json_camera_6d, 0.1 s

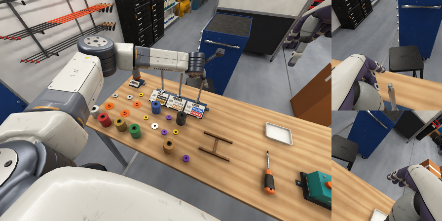R 361 -170 383, 0 63 78, 43 -70 57, 96, tips 15 -12 123, 21 106 124, 4 106 125, -13 107 122, -28 104 102. L 192 -162 690, 47 48 74, 19 76 -62, 68, tips 15 11 123, 15 -101 125, 7 -43 73, -10 -41 63, -21 -40 58. Base. Head 25 51. Camera 645, 0 -63 -78
{"right": {"position": [0.361, -0.170, 0.383], "rotation": [-0.904, -0.331, 0.270, 0.427, -0.702, 0.570], "gripper": 0.096, "thumb": [0.015, -0.012, 0.123], "index": [0.021, 0.106, 0.124], "middle": [0.004, 0.106, 0.125], "ring": [-0.013, 0.107, 0.122], "little": [-0.028, 0.104, 0.102]}, "left": {"position": [0.192, -0.162, 0.690], "rotation": [0.861, -0.432, -0.269, 0.189, 0.763, -0.619], "gripper": 0.068, "thumb": [0.015, 0.011, 0.123], "index": [0.015, -0.101, 0.125], "middle": [0.007, -0.043, 0.073], "ring": [-0.010, -0.041, 0.063], "little": [-0.021, -0.040, 0.058]}, "base": [0.000, 0.000, 0.000], "head": [0.441, 0.888]}

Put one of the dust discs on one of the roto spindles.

{"right": {"position": [0.361, -0.170, 0.383], "rotation": [-0.904, -0.332, 0.270, 0.428, -0.702, 0.570], "gripper": 0.096, "thumb": [0.015, -0.012, 0.123], "index": [0.021, 0.106, 0.124], "middle": [0.004, 0.106, 0.125], "ring": [-0.013, 0.107, 0.122], "little": [-0.028, 0.104, 0.102]}, "left": {"position": [0.192, -0.162, 0.690], "rotation": [0.861, -0.432, -0.269, 0.189, 0.763, -0.619], "gripper": 0.070, "thumb": [0.016, 0.012, 0.123], "index": [0.015, -0.105, 0.123], "middle": [0.007, -0.043, 0.074], "ring": [-0.010, -0.041, 0.066], "little": [-0.021, -0.039, 0.059]}, "base": [0.000, 0.000, 0.000], "head": [0.441, 0.888]}
